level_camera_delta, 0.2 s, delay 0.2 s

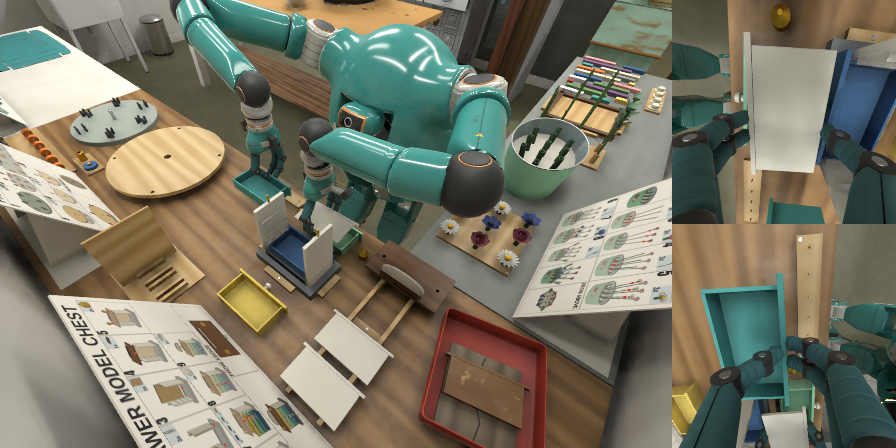R -172 554 656, 0 100 0, 66 0 75, 1, tips 0 -9 145, 12 9 147, -12 9 146. L -27 582 527, 2 100 2, -59 3 -81, 74, tips 0 47 145, 12 -44 146, -12 -44 146. Base. Camera 668, 1 76 65, 100 -1 0

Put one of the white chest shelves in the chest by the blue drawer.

R500500500500500500499t500514494i500488495m500488494 L496500495500500501485t500488499i500509499m500510499
